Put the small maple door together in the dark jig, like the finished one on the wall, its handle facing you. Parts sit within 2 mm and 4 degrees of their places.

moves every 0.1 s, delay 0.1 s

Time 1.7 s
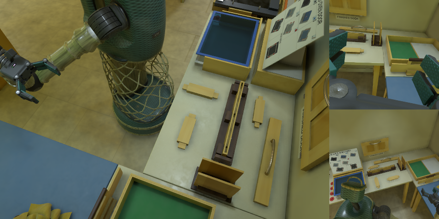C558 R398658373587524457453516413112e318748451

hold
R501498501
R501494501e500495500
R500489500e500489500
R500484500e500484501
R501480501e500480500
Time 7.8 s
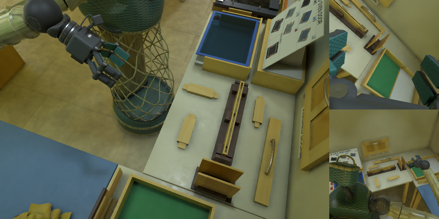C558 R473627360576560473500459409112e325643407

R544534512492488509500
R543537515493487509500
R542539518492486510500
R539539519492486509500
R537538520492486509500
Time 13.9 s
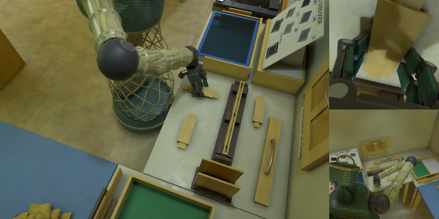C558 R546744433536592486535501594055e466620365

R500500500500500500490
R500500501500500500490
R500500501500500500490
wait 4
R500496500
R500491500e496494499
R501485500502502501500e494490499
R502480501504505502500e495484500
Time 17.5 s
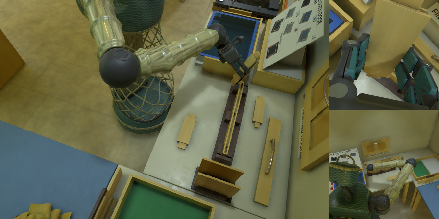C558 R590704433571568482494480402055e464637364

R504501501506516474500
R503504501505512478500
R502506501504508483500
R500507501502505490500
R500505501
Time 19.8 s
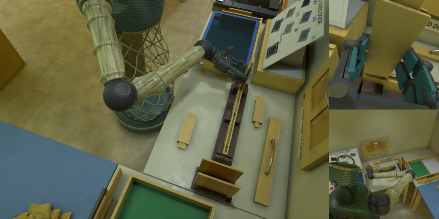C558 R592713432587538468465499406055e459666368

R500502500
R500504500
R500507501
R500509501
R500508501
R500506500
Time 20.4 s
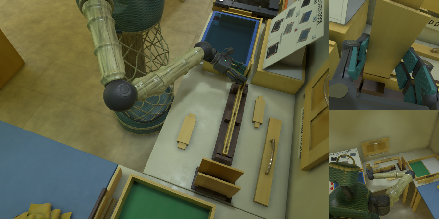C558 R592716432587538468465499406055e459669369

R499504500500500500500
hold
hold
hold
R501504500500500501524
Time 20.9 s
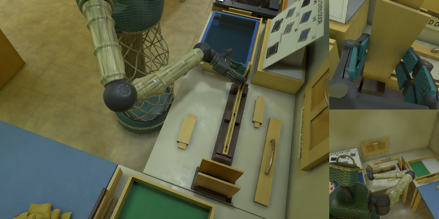C558 R592716432587537467465499406055e459669369

hold
hold
R500499500
hold
hold
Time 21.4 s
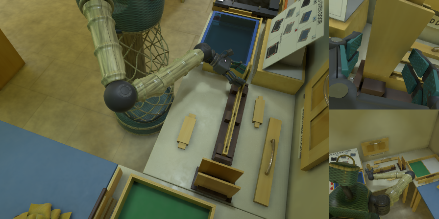C558 R592717432587538467465499406079e459669369

hold
hold
hold
hold
hold
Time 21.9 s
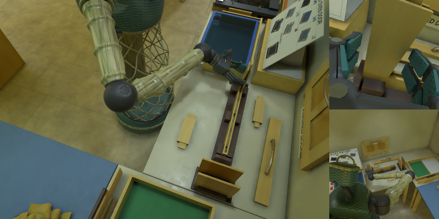C558 R592717432587538467465499406079e459669369

hold
hold
hold
hold
R497499501
R493497503
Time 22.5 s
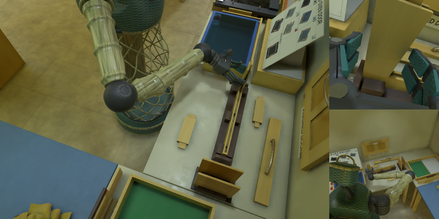C558 R592717432587538467465499406079e459669369

R487495504
R482493504499499501500
R477494501498496505500
R474498495496494509506
R474504487494490514500
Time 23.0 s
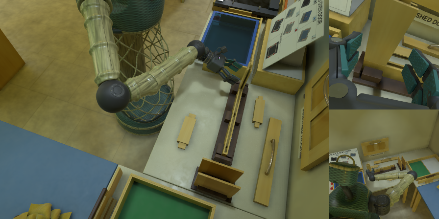C558 R581715433586542470470494405080e452663365

R475508479491486518500
R474511472488484521500e476446487
R473513469487482523500
R471513466486481523500
R469512464486481523500
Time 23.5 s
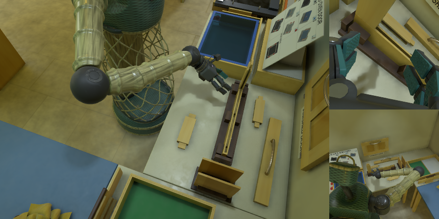C558 R567721418572567482507467406085e440634359

R467511463486482523500
R466510463485482523500
R466509464485482523500e508437509
R466507465486482523500
R466506467486483525500
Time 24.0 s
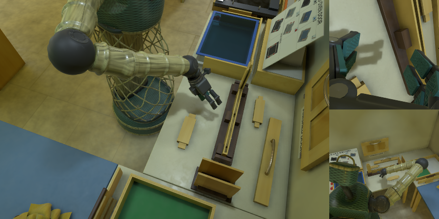C558 R548726399547586482552456427085e440602362

R467505468486483526500
R470503471487484527500e546444529
R471502473487485528500
R474502477489486528500
R479502481491488527500
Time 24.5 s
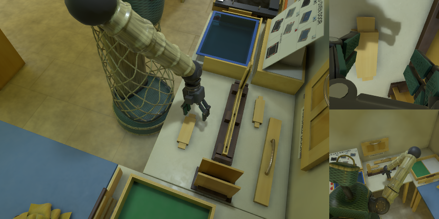C558 R532729385510595470587477456085e462575377

R484502486493492524500e547487525
R489503490494495519500
R493504493497497512500
R496504496
R498502498499500502500
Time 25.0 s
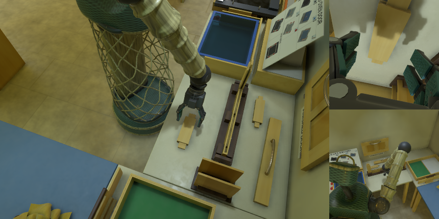C558 R526730380487592463594500466085e477572384

hold
hold
hold
hold
R500502499
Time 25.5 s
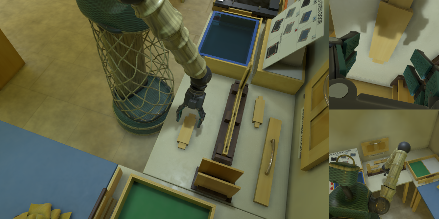C558 R526731379486592462594500466085e479573385

R500506499
R499511497500499500500
R498515495
R497518493
R497519493
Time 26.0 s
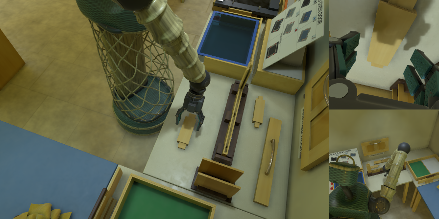C558 R525737377486592462594500467085e480578383

R497518493
R498515494
R498511496
R499506498
R500502499
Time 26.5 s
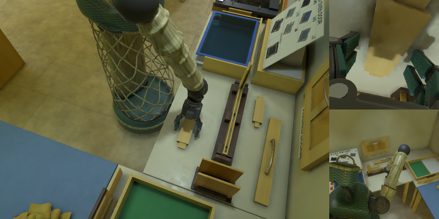C558 R524744374486592462594500467085e482584381

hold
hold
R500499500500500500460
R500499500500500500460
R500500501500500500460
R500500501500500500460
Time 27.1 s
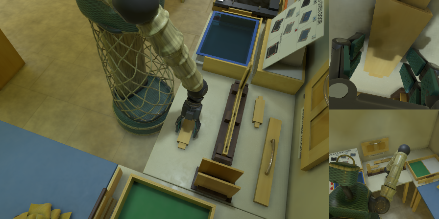C558 R524744374487592462594500467055e481584381

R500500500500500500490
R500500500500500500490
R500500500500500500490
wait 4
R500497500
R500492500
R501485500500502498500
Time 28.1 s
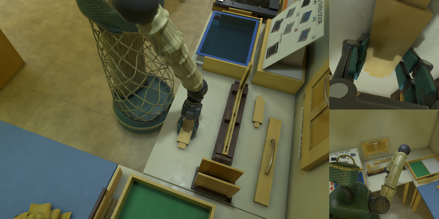C558 R524743374487592462594500467055e481582381

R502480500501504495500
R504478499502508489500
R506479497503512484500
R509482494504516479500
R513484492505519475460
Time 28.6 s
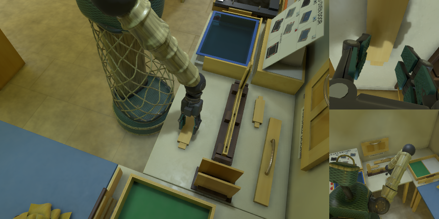C558 R527732373502594467584481450044e464576376

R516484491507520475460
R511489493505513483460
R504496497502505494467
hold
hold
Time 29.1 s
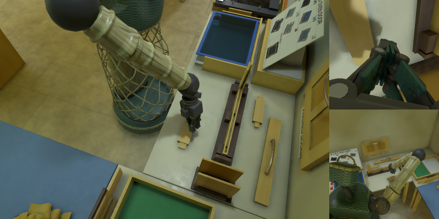C558 R532728370519594471566466433000e448580371

hold
hold
R499500501500498503540
R500500504499496506540
R499501509499493511540
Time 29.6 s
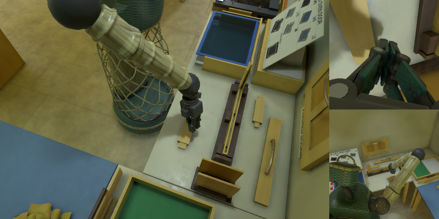C558 R531728370516595471570469435022e451578372

R496502513498489516540
R494502516496485520540
R493502518495483522531
R494503516496485520500
R495503511496489515500
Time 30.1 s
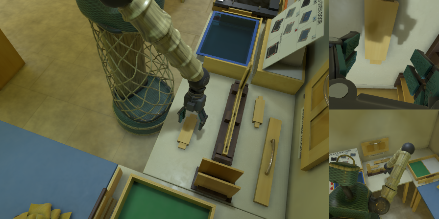C558 R528729378491594466590493457085e474572383

R496503505497493509500
R498503502499496504500
hold
hold
R500500500
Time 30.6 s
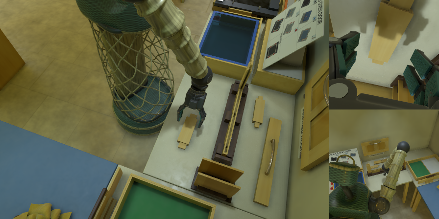C558 R527731380486592463593500464085e480572386

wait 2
R500502499
R499505498
R498510497
R497515495
R497518493
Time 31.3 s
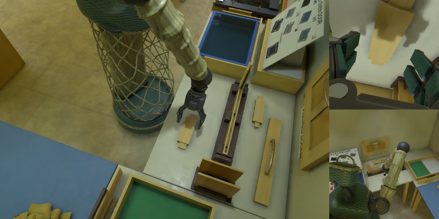C558 R527734378486592463593500464085e481576384

R497519492
R497518493
R497515494
R498510496
R499506498
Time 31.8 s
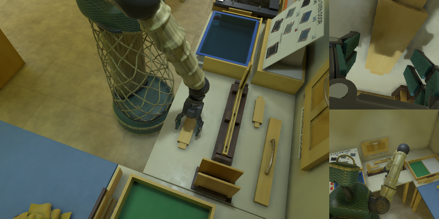C558 R525743374486592463593500464085e483583382

R500503499
hold
hold
R500499501500500501460
R500499501500500501460
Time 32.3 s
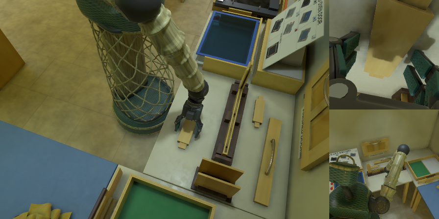C558 R525745374486592463593500464085e483583382

R501499500499500500460
R500500500500500500460
R500500500500500500490
R500500500500500500490
R500500501500500500490
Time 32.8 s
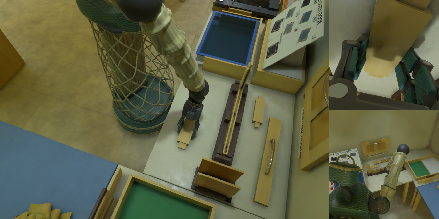C558 R525744374485592463593500464055e483583382

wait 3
R500500500
hold
hold
R500496500
R500492500
R501486500500502498500
R502481499500504494500
R505479498501508489500
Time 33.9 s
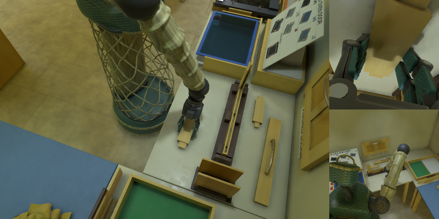C558 R525740374487592463593498462055e479579382

R508479496502512484500e461490487
R512481493503516479500e451498481
R516483490504519475500
R519482488505520473500
R521480485506521472500
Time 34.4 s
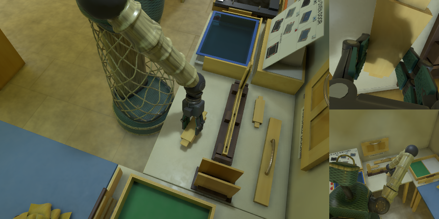C558 R531730370511594468573470438055e454579372

R524478483507521472500
R525477482508520473500
R525476481509519473500
R526475480510519472500
R525475480511518472500
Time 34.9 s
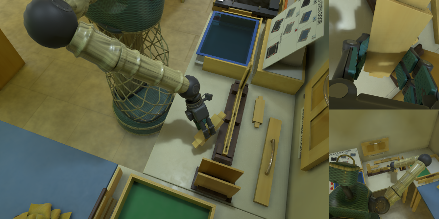C558 R545718361545585471524457413055e424595363

R524475480511517471500
R522477480512516471500
R520480481512515470500e466552497
R516485484512512471500e473545499
R513490489511509473500e477545500
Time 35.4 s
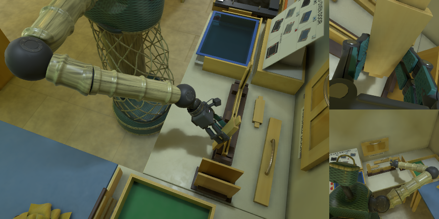C558 R556706350574560469478478405055e406620360

R509496493509507478500
R505503497507504484500
R502506498504502490500
R501505500
R501503501
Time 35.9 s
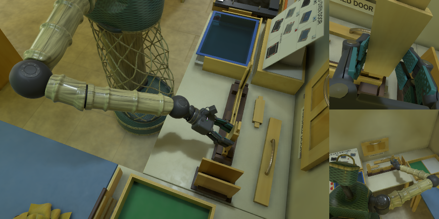C558 R560705346586540468466499406055e399638362

hold
hold
hold
hold
hold
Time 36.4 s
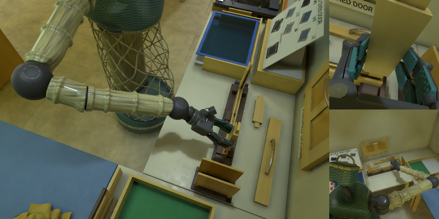C558 R560706347586540468466499406055e399638362

R501499502
hold
hold
hold
R500500501
R501502501
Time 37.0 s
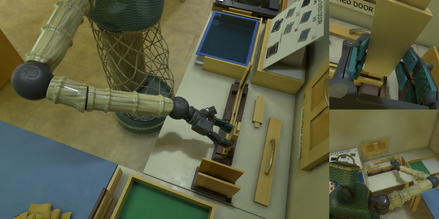C558 R560706347586540468466499406055e399638361

R501505501
R501508501
R501511501
R501512501
R500510500
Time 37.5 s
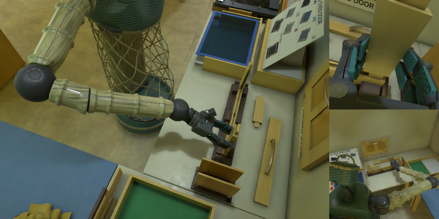C558 R561711347586540468466499406055e401641361

R500507501
hold
hold
hold
R500501501
R500504501
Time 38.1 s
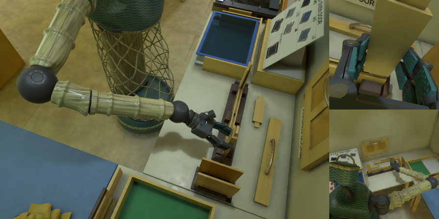C558 R560713347586540468466499406055e401643362

R500507501
R500509501
R500508500
R500505500
R500502501
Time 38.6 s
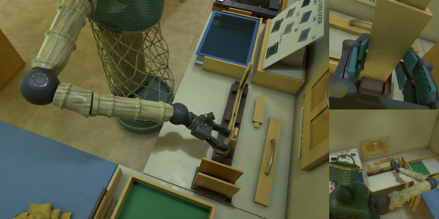C558 R560717347586540468466499406055e401646362

hold
hold
R500502501501500500524
hold
hold
hold
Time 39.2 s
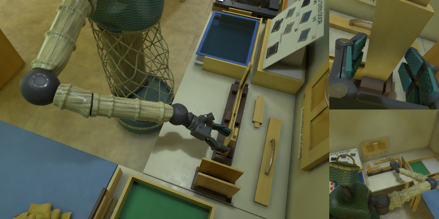C558 R560717347586539468465500406079e401646362

hold
hold
hold
hold
hold
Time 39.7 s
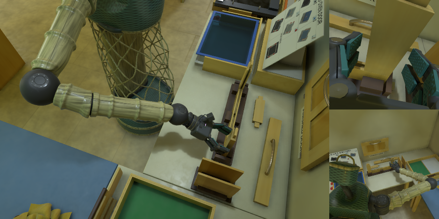C558 R560717347586540468465500406079e401646362

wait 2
R498498502
R494496503
R487493505
R480489508500500500496
R475484512
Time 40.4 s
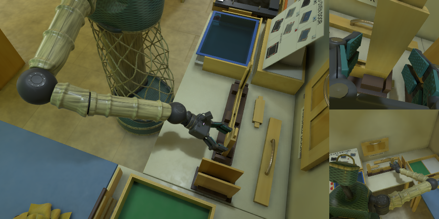C558 R556715349586540468465500406079e395644363

R475478515499500502500
R481474517498499505500e481477503
R489473519497498510500e492475501
R500477520495497516500e508470496
R509480520493496520500
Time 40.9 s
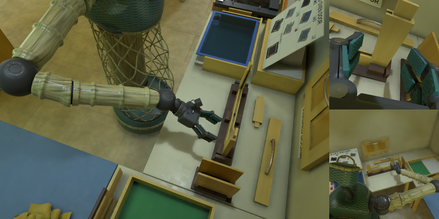C558 R546703357582547468467493406075e388632364

R518486522491493524500e542467491
R525490523491491528500e554464490
R530495525491489529500
R535496525491487527500e578457497
R539503527492486526500e581465502
